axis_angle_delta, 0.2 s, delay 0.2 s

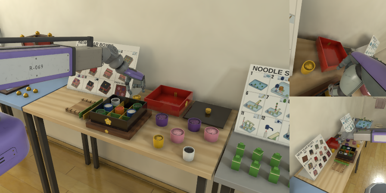R 749 -69 113, 3 -5 -100, 65 -75 6, 26, tips 15 16 122, 15 78 123, 6 36 87, -9 32 78, -18 32 70. Base. Camera -168 -598 619, 79 42 -45, 47 -88 0

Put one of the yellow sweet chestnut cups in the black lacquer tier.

position: 6.5 4.1 -2.7; rotation: 0.35 0.23 -0.91 8.0; gripper: 2.6; thumb: 0.0 0.0 0.0; index: 0.0 0.1 0.0; middle: 0.0 0.0 0.0; ring: 0.0 0.0 0.0; little: 0.0 0.0 0.0
base: 0.0 0.0 0.0
